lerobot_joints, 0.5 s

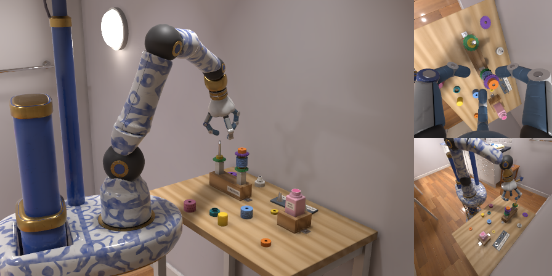R joints 25 17 63 110 -23 46 84, 467 226 220, 27 15 -95, 79 -60 13, 50, tips 0 -33 134, 28 16 134, -29 16 134. Torso joints 513. Base. Camera -187 -1230 725, 35 88 -31, 93 -37 0
{"j1.pos": 25.0, "j2.pos": 16.5, "j3.pos": 62.9, "j4.pos": 109.7, "j5.pos": -22.8, "j6.pos": 46.5, "j7.pos": 84.4, "grip.pos": 35, "thumb_x.pos": 0.0, "thumb_y.pos": -33.0, "thumb_z.pos": 133.8, "index_x.pos": 28.1, "index_y.pos": 16.3, "index_z.pos": 134.0, "middle_x.pos": -28.6, "middle_y.pos": 15.9, "middle_z.pos": 133.5, "t1.pos": 513.3, "forward.pos": 0.0, "left.pos": 0.0, "turn_left.pos": 0.0}

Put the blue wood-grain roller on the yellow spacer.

{"j1.pos": 49.5, "j2.pos": 4.0, "j3.pos": 66.2, "j4.pos": 122.1, "j5.pos": -6.7, "j6.pos": 38.1, "j7.pos": 58.3, "grip.pos": 35, "thumb_x.pos": 0.0, "thumb_y.pos": -33.1, "thumb_z.pos": 134.2, "index_x.pos": 28.4, "index_y.pos": 16.4, "index_z.pos": 134.1, "middle_x.pos": -28.8, "middle_y.pos": 15.8, "middle_z.pos": 134.0, "t1.pos": 513.3, "forward.pos": 0.0, "left.pos": 0.1, "turn_left.pos": 0.0}
